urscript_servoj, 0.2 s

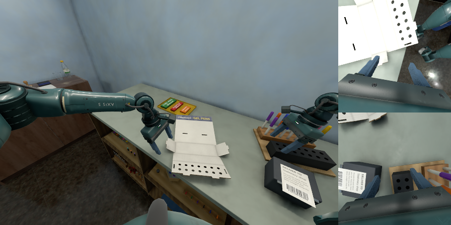R joints 51 85 -51 85 -78 86 -74, 404 -511 108, 7 26 -96, 95 -31 -2, 83. L joints 99 22 -106 95 -70 61 -63, 436 -11 105, -9 -32 -94, -78 62 -13, 81. Torso joints 373. Base. Head -4 36. Camera 117 -7 497, 81 -6 -58, -8 -100 0
servoj([0.8817, 1.4863, -0.8865, 1.4771, -1.3598, 1.5028, -1.2937]) # right
rq_move(63) # right
servoj([1.7297, 0.3768, -1.8583, 1.6557, -1.2180, 1.0637, -1.1004]) # left
rq_move(68) # left
set_torso([0.373])
set_base([0.000, 0.000, 0.0000])
set_head([-0.0777, 0.6212])

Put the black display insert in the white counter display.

servoj([0.8834, 1.4913, -0.8858, 1.3865, -1.4790, 1.5380, -1.3414]) # right
servoj([1.7725, 0.3393, -1.8781, 1.7163, -1.2752, 1.0967, -1.1165]) # left
rq_move(61) # left
set_base([0.000, 0.000, -0.0004])
set_head([-0.0782, 0.6196])
